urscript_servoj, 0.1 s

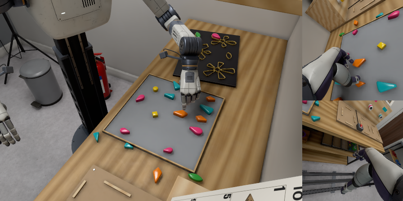R joints 81 125 -147 141 -15 -27 74, 190 -370 85, 0 0 -100, 100 0 0, 96, tips 15 -12 123, 21 106 124, 4 106 125, -13 107 122, -28 104 102. L joints 0 38 -15 114 45 -64 -13, 451 221 57, 0 0 -100, -78 63 1, 28, tips 15 -17 124, 15 -77 125, 7 -43 74, -10 -40 66, -21 -39 59. Torso joints 783. Base. Camera 876 -247 724, -56 40 -73, 60 80 -2
servoj([1.4076, 2.1755, -2.5575, 2.4613, -0.2551, -0.4775, 1.3002]) # right
rq_move(0) # right
set_thumb([0.015, -0.012, 0.123]) # right
set_index([0.021, 0.106, 0.124]) # right
set_middle([0.004, 0.106, 0.125]) # right
set_ring([-0.013, 0.107, 0.122]) # right
set_little([-0.028, 0.104, 0.102]) # right
servoj([0.0054, 0.6621, -0.2691, 1.9919, 0.7888, -1.1238, -0.2355]) # left
rq_move(181) # left
set_thumb([0.015, -0.017, 0.124]) # left
set_index([0.015, -0.077, 0.125]) # left
set_middle([0.007, -0.043, 0.074]) # left
set_ring([-0.010, -0.040, 0.066]) # left
set_little([-0.021, -0.039, 0.059]) # left
set_torso([0.783])
set_base([0.000, 0.000, 0.0000])

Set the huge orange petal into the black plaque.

servoj([1.4081, 2.1781, -2.5589, 2.4617, -0.2573, -0.4759, 1.3000]) # right
servoj([0.1011, 0.6335, -0.3431, 1.9067, 0.8392, -1.1274, -0.3360]) # left
rq_move(180) # left
set_middle([0.007, -0.044, 0.073]) # left
set_little([-0.021, -0.040, 0.059]) # left
set_base([0.000, 0.000, 0.0001])
